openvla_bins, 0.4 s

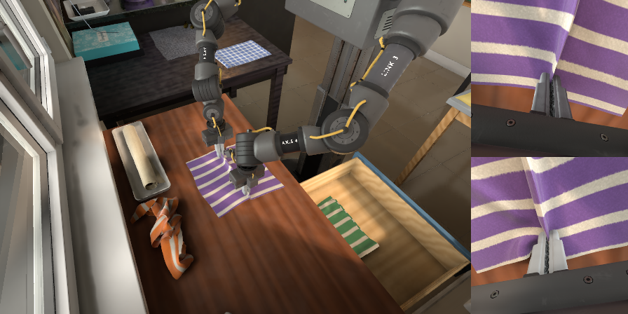R -61 -14 1053, 7 74 67, -88 36 -31, 2. L 38 118 933, 0 65 76, 87 -38 32, 3. Camera 1606, -1 -65 -76

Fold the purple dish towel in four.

126 117 112 123 118 134 7 125 116 114 122 121 136 12
